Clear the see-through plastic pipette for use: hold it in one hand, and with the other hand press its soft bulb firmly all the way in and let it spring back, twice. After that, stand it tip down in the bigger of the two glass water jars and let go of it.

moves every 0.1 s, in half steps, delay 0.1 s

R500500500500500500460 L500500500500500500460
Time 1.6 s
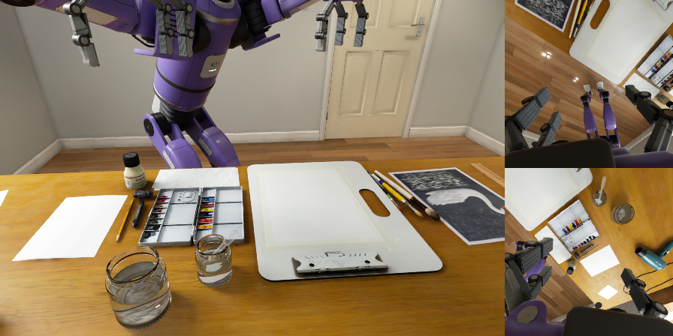C528 R454518370500600500434500425128e388485413 L549523447500600500434500424128e580474524

R506512494497500496460 L495504493496502500460
R516530483492498489460 L487508482487506500460
R526548473489496483500e480512508 L480514469479510500500
R532562465486496479500e478520507 L475518462475512500460
R537570461484496475460e476524508 L472520458470514500460
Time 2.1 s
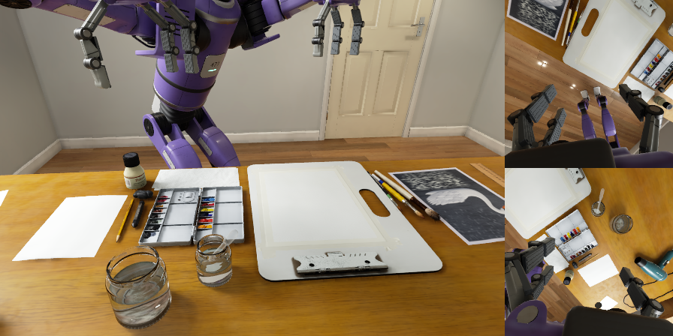C528 R460527365511599493436501423108e385487414 L545526441500599486430490430092e581476525

R539574460482496475460e474520511 L469520456468516501460
R542576459480494474460 L469522456468516501460
R540578458481494472460 L470522455468514501469
R539576457481496472460 L471520453468514501500
R539574457481496472476 L470520455469516499500
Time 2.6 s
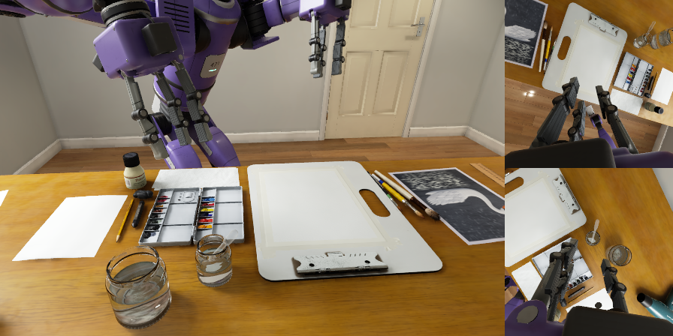C528 R471548354535591478440503420034e380491416 L536532428496591458421472446030e584483525

R539574460480494474500 L471520457470516500500
R538572461482496475500 L472520458472514501500e506528497
R534562466484496478500 L476518465475512500500
R527550471485496481500 L481514472479510500500
R517534480490498485500 L488508485487506502500
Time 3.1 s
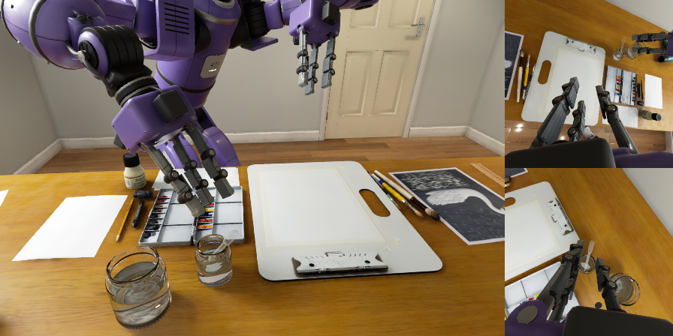C528 R480566344554577467444503417030e384492414 L529537418490578439415461465030e585491524

L494502494495502502500
L500500500
hold
R500500500
hold
R503504499 L499502497498500499500
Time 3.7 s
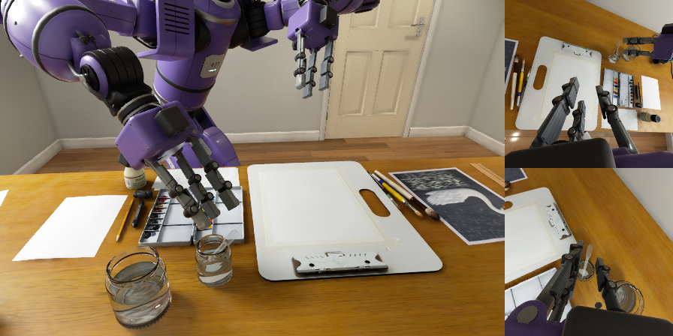C528 R481568343556575466444504417030e384492413 L529537417488577437415460467030e586492525

R511514492 L490506488491504500500
R520526488 L484510478484508501500
R524530485500498500500 L482514470479510500500
R521528486 L479514466479510500500
R515522488 L479512471482508500500
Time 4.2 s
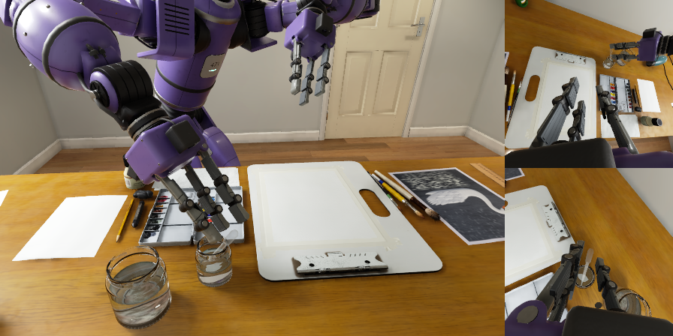C528 R486574340557575466445504416030e392492409 L525540411484567428413456479030e586499523

R511516492 L483510480484508501500
R506510497 L491506491
hold
hold
R498500499500500500480
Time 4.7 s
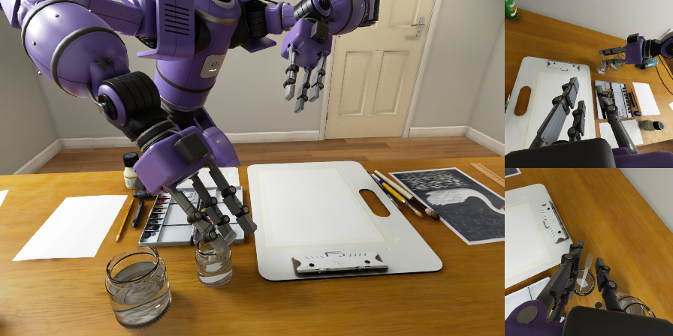C528 R488576339557575466445504417030e395492408 L522541408481562424412455485030e586503522

R500500500
hold
hold
hold
hold
